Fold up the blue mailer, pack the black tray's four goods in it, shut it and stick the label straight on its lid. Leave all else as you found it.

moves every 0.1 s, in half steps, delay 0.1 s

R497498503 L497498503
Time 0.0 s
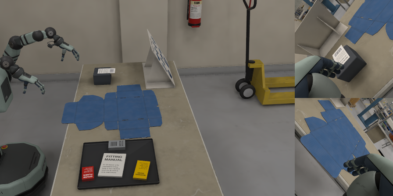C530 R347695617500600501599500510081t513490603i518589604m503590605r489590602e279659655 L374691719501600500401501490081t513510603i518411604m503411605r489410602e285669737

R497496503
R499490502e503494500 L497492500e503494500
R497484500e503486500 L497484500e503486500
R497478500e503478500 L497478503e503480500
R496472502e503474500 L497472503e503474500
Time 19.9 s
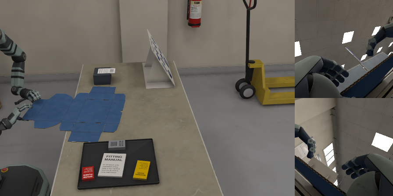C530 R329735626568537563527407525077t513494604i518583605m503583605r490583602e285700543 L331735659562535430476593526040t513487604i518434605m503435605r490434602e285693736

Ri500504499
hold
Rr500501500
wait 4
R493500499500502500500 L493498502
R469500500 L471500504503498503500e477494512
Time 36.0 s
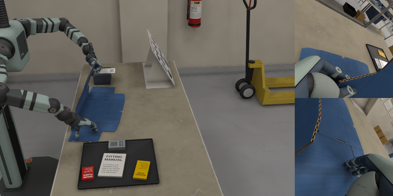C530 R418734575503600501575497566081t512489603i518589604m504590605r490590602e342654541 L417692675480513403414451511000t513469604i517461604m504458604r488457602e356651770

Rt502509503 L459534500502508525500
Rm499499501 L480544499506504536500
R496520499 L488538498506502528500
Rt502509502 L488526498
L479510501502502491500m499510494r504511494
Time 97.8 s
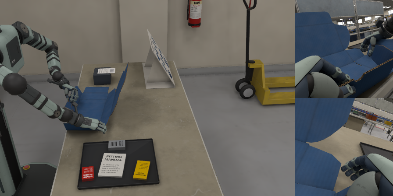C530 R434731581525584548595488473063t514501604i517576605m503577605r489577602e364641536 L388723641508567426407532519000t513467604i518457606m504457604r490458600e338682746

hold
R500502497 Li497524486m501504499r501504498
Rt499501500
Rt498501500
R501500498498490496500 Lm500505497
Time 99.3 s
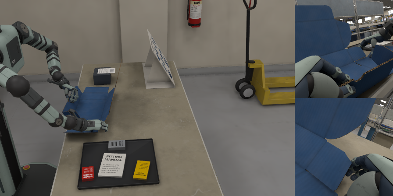C530 R433732583510583555597481512059t513505605i517577605m503577605r489577602e365645538 L388723641508567426407532519000t513467604i518458605m504457604r490458600e338682746

R481500505499480489500t497495499
R478502505499480489500i501499500
R478500505497480487500t498495499
R479500503497480487500
R480500502500478487500t498494500
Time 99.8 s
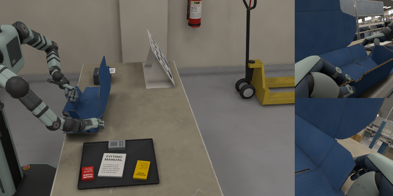C530 R428731585508583555590471531060t512504604i518576605m503577605r489577602e365646538 L388723641508567426407532519000t513467604i518458605m504457604r490458600e338682746

R480500502500478487500
R482500500499480489500t498494500i500500501
R482500500499480489500t498493499
R483500499500482487500
R487502497499490492500t498495499i500501500
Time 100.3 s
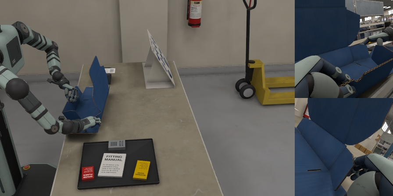C530 R424730586507583555579461548060t513504605i518577606m503577605r489577602e364648537 L388723641508567426407532519000t513467604i518458605m504457604r490458600e338682746

R493502496500496497500t499504500i500497500m500497500
Rt500511500i500492500m500496500
hold
Rt500504500i500495500m500499500
Rt500497500i501500500m500501500 Lt503464478m500505498
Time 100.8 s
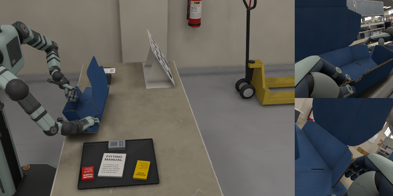C530 R423730586508583555576459550046t513514605i517572606m503573605r489577602e364649537 L388723641508567426407532519000t513467604i518458605m504457604r490458600e338682746

Rt500494500i501501500
R500500500498498499500t500493500i501502500m500502500
R497494500495488493500t500494500i500502500
R496486502492476488500t499495500i500502500
R498484506490470487500t499496500m500501500
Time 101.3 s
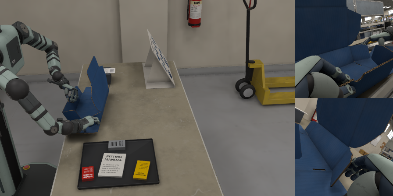C530 R422729586507584554572458556054t513508605i517574606m503575605r489577602e364648538 L388723641508567426407532519000t512467604i518458605m503457604r490458600e338682746

R497484513489470488500i501502500
R499482520487472487500
R501482527485476487500t500498499 Lt506462475m501509494r500501500
R502484535485486490500t500497499i501503499m500501500e519460518
R500488541482496493500
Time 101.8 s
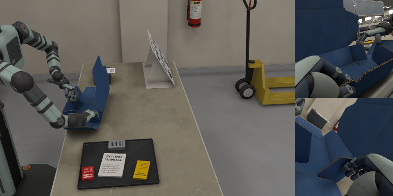C530 R422725591505590544550460577059t513504605i517574606m503576605r489577602e369642542 L388723641508567426407532518000t513467604i518458605m505457604r490458600e338682746

R500494534484500497500i501503499
hold
R502500501
R500500497m501501500
hold
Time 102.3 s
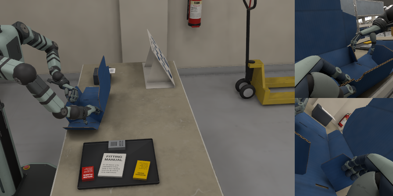C530 R423724597506593537549465580062t513502604i518577605m503576605r489577602e372635546 L388723641508567426407532518000t513467604i518458605m507457604r490458600e338682746

R502500504499500502500m501502500
R506500518495500503500
R506490505490496502500
R502470463486492501500 Lr500503499
R493456432487486500500
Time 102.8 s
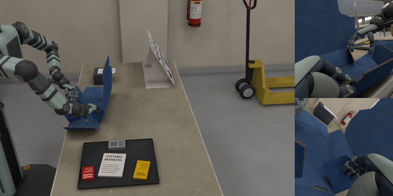C530 R424722598504595532548470583063t513502604i518577605m504577605r489577602e373632548 L388723641508567426407532518000t514467604i518458605m507457604r490458600e338682746

R481454422487482497500
R467456424487478497500m499500500
R452460429486474499500m499499500
R441464433486472499500
R438464434487472497500 Lr501504498
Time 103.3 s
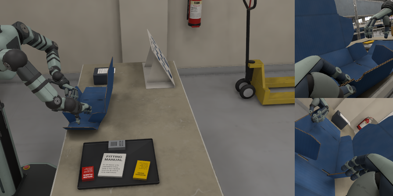C530 R415710578501598520530481594063t513502604i518577605m503577605r489577602e366618544 L388723641508567426407532518000t514467604i518458605m507457604r490458600e338682746

R438464434487472497500
R437464435486472499500
R453472451488478498500
R478488477
R495500493499496502500
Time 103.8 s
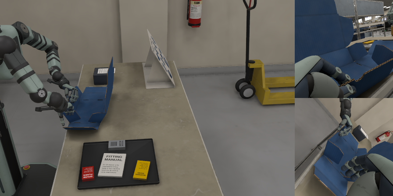C530 R400702563501600509507491599063t513502604i518577605m503577605r489577602e359604543 L388723641509567426407532518000t513467604i518458605m507457604r490458600e338682746

hold
hold
L501514496503500505500
R500500497 L505514494503500515500i497523487m497510494
L509514495503500521500
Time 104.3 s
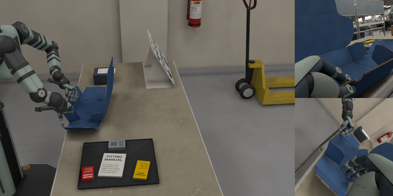C530 R400702563501600509506491599063t513502604i518577605m503577605r489577602e359604543 L388723641507567426406530518000t513467604i518458605m507457604r490458600e338682746

L509514495504500524500
L509516495505500525500
L509518495505500525500i497523486m497508495r500501500
L505518497505502519500
hold
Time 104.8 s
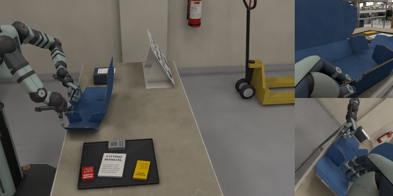C530 R400702563501600509506491599063t513502604i518577605m503577605r489577602e359604543 L391722641493567426402510518000t514467604i518458605m506457603r490458600e344677746

hold
L495520496
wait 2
R499510479t500498500i499502500m500502500r500502500
R497520459497500500500t500494500i499505500m500506500r500506500 L495518496
R495524449t500491500i500508500m500509500r500509500
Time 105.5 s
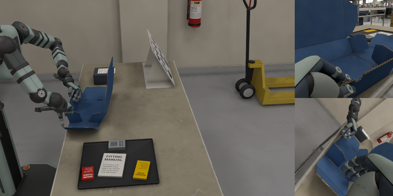C530 R400702561501600509506491599063t513502604i518578605m503577605r489577602e359605542 L391722641492567426402508519000t514467604i518458605m504457603r490458601e345676746

R495522452497500500500t500490499i500509500m500511500r500508500 L497516497
R496526458497500500500t500490497i500510497m500511498r500510498 L497516497503500503500
R498528467497500500500t500490495i500510495m500511496r500511496
R498532480t500489494i500511494m500511494r500512495
R498536490t499489494i500511493m500511493r500511494
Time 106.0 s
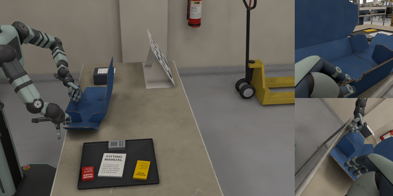C530 R399709549500600506506494600081t513487602i518591602m503593603r489592600e359612538 L392722641492567427402508518000t513467604i518458605m504457603r490458601e345676746

R499536494t499490494i500511493m501511493r500510494
R500534497t500493495r500508494
R500534500t501495496i500504497
R499534502m500501499
R501526508501500498500
